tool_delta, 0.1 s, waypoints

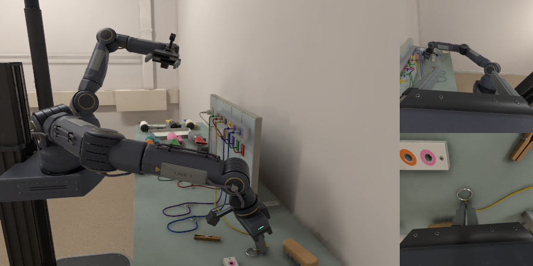R 160 473 620, 35 93 12, -31 0 95, 4. L -163 27 1206, -11 20 -97, -97 -21 7, 110. Camera 488, 0 27 96, 100 -1 0

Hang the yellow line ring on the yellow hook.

R493511456503501491496 L500500500500500500500
